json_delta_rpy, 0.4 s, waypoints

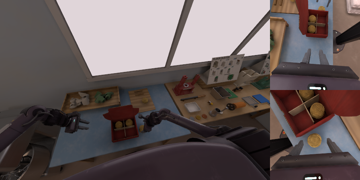R 350 -159 81, 15 27 -95, 87 -49 -1, 83. L 422 242 224, -4 -50 -87, -100 9 0, 28. Base. Head -16 50. Camera 129 -21 862, 61 -18 -77, -27 -96 0

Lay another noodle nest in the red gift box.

{"right": {"position": {"x": -1.8, "y": 4.9, "z": -45.2}, "rotation": {"roll": -0.2, "pitch": -0.1, "yaw": 2.5}}, "left": {"position": {"x": 0.0, "y": 0.2, "z": -0.1}}, "base": {"forward": -0.1, "left": 0.1, "turn_left": 0.0}}
